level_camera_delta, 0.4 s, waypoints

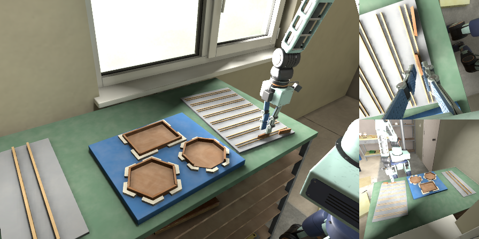R 364 558 817, -1 100 0, 47 0 -88, 17. Base. Camera 620, 2 55 83, 100 -4 0

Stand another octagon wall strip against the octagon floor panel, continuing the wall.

R500520500500500500500 B500500500
